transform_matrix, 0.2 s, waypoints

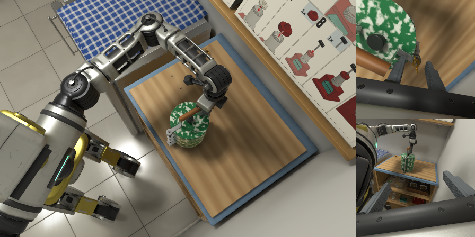R 179 -270 313, 41 90 -14, 87 -33 37, 110. L 420 375 184, 0 0 -100, 28 96 0, 41. Base. Camera 451 22 1055, -12 30 -95, 93 38 0
right matrix: -0.286 0.867 0.407 0.179 0.276 -0.332 0.902 -0.270 0.917 0.371 -0.144 0.313; gripper: 0.110
left matrix: -0.960 0.280 -0.003 0.420 0.280 0.960 0.001 0.375 0.003 0.001 -1.000 0.184; gripper: 0.041
base: 0.000 0.000 0.000

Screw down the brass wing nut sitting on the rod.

right matrix: -0.286 0.867 0.407 0.179 0.276 -0.332 0.902 -0.270 0.917 0.371 -0.145 0.313
left matrix: -0.995 -0.100 -0.003 0.420 -0.100 0.995 0.000 0.375 0.003 0.001 -1.000 0.184
